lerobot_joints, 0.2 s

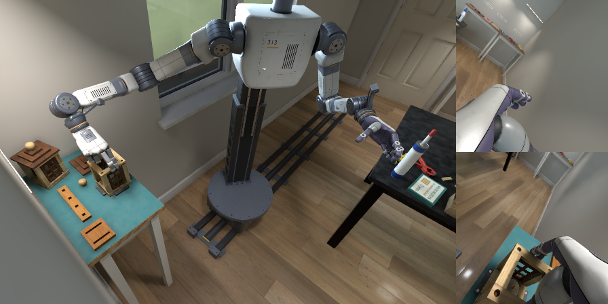R joints -24 54 51 69 89 -93 -79, 285 -665 135, -3 5 -100, 80 60 1, 93, tips 15 -8 124, 24 100 126, 6 99 125, -10 43 56, -22 42 51. L joints -7 23 -1 134 11 -40 99, 528 206 319, 69 -71 -13, -72 -69 -1, 96, tips 15 12 123, 21 -106 124, 4 -106 125, -13 -107 122, -28 -104 102. Torso joints 802. Base. Camera 971 -423 815, -68 21 -70, 22 97 8
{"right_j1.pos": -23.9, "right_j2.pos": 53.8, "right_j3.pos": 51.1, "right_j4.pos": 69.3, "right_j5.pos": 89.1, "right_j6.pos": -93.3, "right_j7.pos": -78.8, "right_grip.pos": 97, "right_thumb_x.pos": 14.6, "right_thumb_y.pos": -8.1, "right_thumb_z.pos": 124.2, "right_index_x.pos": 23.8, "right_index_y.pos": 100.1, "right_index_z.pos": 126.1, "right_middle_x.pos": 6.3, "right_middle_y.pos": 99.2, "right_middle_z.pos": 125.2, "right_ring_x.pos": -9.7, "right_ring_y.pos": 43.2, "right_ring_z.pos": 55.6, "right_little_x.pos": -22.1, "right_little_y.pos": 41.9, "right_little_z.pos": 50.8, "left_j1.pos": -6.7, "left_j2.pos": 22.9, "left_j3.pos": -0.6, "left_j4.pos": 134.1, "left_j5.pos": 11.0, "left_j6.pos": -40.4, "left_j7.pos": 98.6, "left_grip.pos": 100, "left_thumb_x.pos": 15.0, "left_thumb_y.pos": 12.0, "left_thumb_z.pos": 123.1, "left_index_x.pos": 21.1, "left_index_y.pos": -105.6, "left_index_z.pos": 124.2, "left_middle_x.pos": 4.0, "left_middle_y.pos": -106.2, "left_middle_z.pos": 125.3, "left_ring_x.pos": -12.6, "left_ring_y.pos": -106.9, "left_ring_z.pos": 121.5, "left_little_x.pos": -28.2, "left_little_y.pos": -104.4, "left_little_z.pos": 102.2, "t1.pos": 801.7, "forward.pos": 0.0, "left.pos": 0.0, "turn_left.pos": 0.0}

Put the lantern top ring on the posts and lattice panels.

{"right_j1.pos": -23.7, "right_j2.pos": 53.6, "right_j3.pos": 50.8, "right_j4.pos": 69.1, "right_j5.pos": 89.0, "right_j6.pos": -93.0, "right_j7.pos": -79.2, "right_grip.pos": 81, "right_thumb_x.pos": 15.0, "right_thumb_y.pos": 11.5, "right_thumb_z.pos": 127.3, "right_index_x.pos": 22.8, "right_index_y.pos": 93.7, "right_index_z.pos": 127.6, "right_middle_x.pos": 6.3, "right_middle_y.pos": 87.8, "right_middle_z.pos": 125.1, "right_ring_x.pos": -9.8, "right_ring_y.pos": 42.5, "right_ring_z.pos": 55.7, "right_little_x.pos": -21.6, "right_little_y.pos": 41.5, "right_little_z.pos": 51.2, "left_j1.pos": -6.7, "left_j2.pos": 22.9, "left_j3.pos": -0.5, "left_j4.pos": 134.1, "left_j5.pos": 11.0, "left_j6.pos": -40.4, "left_j7.pos": 98.6, "left_grip.pos": 100, "left_thumb_x.pos": 15.0, "left_thumb_y.pos": 12.0, "left_thumb_z.pos": 123.1, "left_index_x.pos": 21.1, "left_index_y.pos": -105.6, "left_index_z.pos": 124.2, "left_middle_x.pos": 4.0, "left_middle_y.pos": -106.2, "left_middle_z.pos": 125.3, "left_ring_x.pos": -12.6, "left_ring_y.pos": -106.9, "left_ring_z.pos": 121.5, "left_little_x.pos": -28.2, "left_little_y.pos": -104.4, "left_little_z.pos": 102.2, "t1.pos": 801.7, "forward.pos": 0.0, "left.pos": 0.0, "turn_left.pos": 0.0}
